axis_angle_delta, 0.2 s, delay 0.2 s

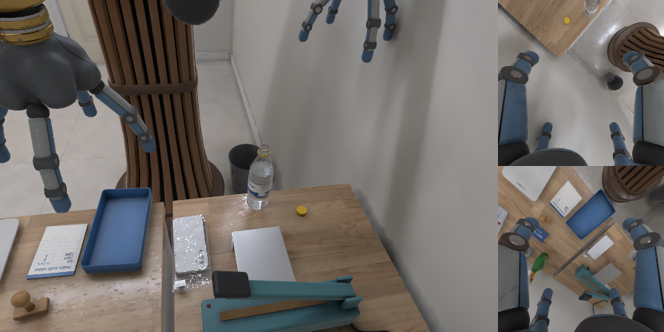R 757 -42 362, 0 0 -100, 0 100 0, 195, tips 0 -110 179, 109 0 179, 0 109 179, -109 0 179. L 474 531 424, 0 0 -100, 0 -100 0, 195, tips 0 110 179, 110 0 179, 0 -110 179, -110 0 179. Camera 1165 141 703, -69 17 -70, 18 98 6

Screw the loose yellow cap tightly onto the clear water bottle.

right position: 0.0 0.0 -0.1; rotation: -0.19 -0.79 0.58 1.8; gripper: 18.0; thumb: 0.0 1.2 0.0; index: -1.1 0.0 0.0; middle: 0.0 -1.1 0.0; ring: 1.1 0.0 0.0
left position: 0.4 -0.1 -0.6; rotation: -0.05 0.05 1.00 2.0; gripper: 18.0; thumb: 0.0 -1.2 0.0; index: -1.2 0.0 0.0; middle: 0.0 1.1 0.0; ring: 1.2 0.0 0.0
